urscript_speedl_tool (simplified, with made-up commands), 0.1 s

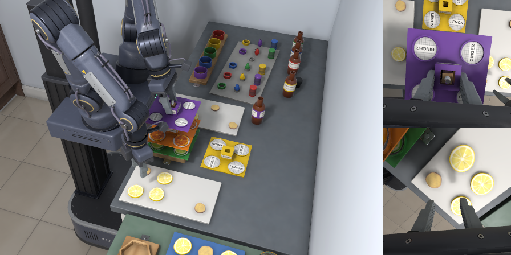R -146 953 792, 0 100 1, 56 1 -83, 42. L -51 831 950, 23 97 -8, -29 -1 -96, 40. Camera 1876, 1 70 72, 100 -2 0

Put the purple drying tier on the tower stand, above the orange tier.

right: speedl(in_tool([0.000, 0.000, 0.000, 0.00, 0.00, 0.00]), a=5)
right: rq_move(158)
left: speedl(in_tool([-0.016, -0.001, 0.075, 0.00, 0.00, 0.00]), a=5)
left: rq_move(185)
